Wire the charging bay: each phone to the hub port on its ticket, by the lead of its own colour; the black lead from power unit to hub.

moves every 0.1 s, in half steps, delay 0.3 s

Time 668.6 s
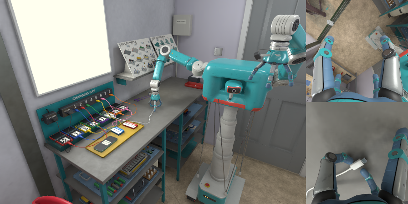C525 R502688619500600500600500492027t500480612i596500608m500520611r406500611e527575652 L621567435500600500417500555126t500573623i573500623m500427623r427500623e671546477

hold
R501496502t500504501m500496501
R501492502
R500492500t500505500m500495500
Rt500505500m500495500
Rt500505500m500495500
Rt500504500m500495500
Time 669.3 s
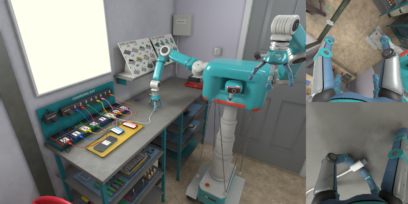C525 R502689619500600500600500492022t500483612i596500608m500518611r406500611e526575652 L621568435500600500417500555126t500573623i573500623m500427623r427500623e671546477

Rt500501499m500499499
Rt500502498i499500501m500496497r498500498
R501498502t500504496i497500503m500492494r501500500
Rt500506495i495500505m500490493r504500503
Ri494500505m500491494r505500504
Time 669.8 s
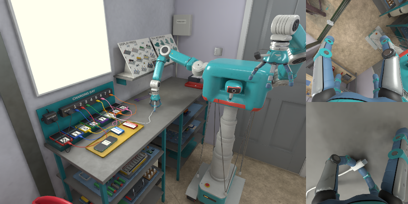C525 R502688618500600500600500492012t500488612i596500608m500514612r406500611e526575652 L621567435500600500417500555126t500573623i573500623m500427623r427500623e671546477

Rt500506496i494500505m500490494r504500503
R501496502i495500504r503500502
R501490502i495500504
R501480502502498499500i496500503r502500501
R500468500503492500500
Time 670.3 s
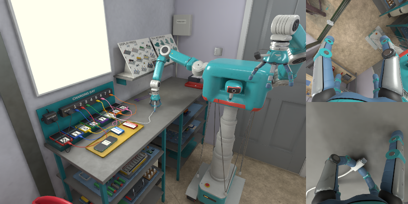C525 R502688618500600500600500492011t500488611i591500613m500513611r412500616e526575652 L621567435500600500417500555126t500573623i573500623m500427623r427500623e671546477

R500460500503486500500
R503454500507472499500
R504450499513458500500
R503450497515446503500e517490514
R503450497518438506500
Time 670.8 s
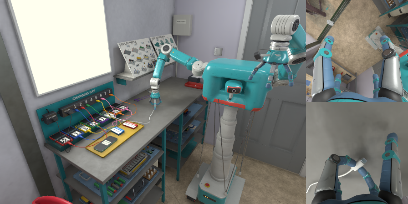C525 R502682618500600501600500498011t500488611i585500617m500513611r419500620e529572654 L621567435500600500417500555126t500573623i573500623m500427623r427500623e671546477

R504450499516434507500
R504452499516434507500
R504454499515438511500
R504460499512444511500
R503468500509458508500
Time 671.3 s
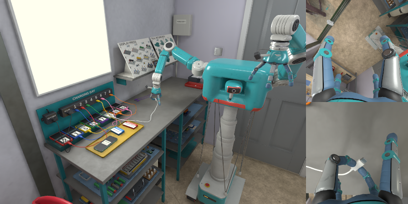C525 R503669618492599514588500548011t500488611i585500617m500513611r419500620e534568657 L621567435500600500417500555126t500573623i573500623m500427623r427500623e670546477

R503478500505470506500
R503488500
R501494502500496500500
hold
hold
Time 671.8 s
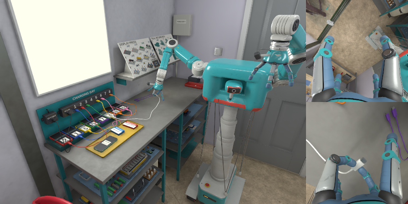C525 R503659618476596517557499582011t500488611i585500617m500513611r419500620e540564660 L621567435500600500417500555126t500573623i573500623m500427623r427500623e670546477

hold
B506500500
B518500500
B530500500
B540500500
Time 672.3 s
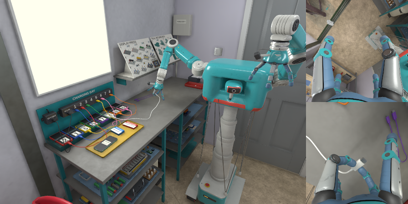C525 R503659618476596516555499583011t500488611i585500617m500513611r419500620e541563660 L621567435500600500417500555126t500573623i573500623m500427623r427500623e670546477

B548500500
B556500500
B561500500
B563500500
B563500500
